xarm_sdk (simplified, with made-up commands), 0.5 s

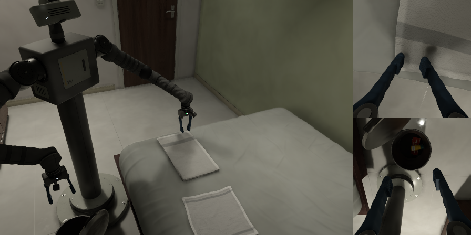R 283 -372 701, 0 0 -100, -42 -91 0, 90. L 530 483 640, 10 -7 -99, -56 -83 1, 35. Camera 1096 -800 1717, -37 73 -57, 88 47 4
right.set_servo_cartesian([283.1, -372.2, 701.0, 179.9, 0.0, -25.0])
right.set_gripper_position(615)
left.set_servo_cartesian([529.8, 482.9, 640.5, 179.5, -7.0, -33.8])
left.set_gripper_position(241)

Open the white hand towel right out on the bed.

left.set_servo_cartesian([546.1, 483.4, 594.9, 179.5, -6.9, -33.8])
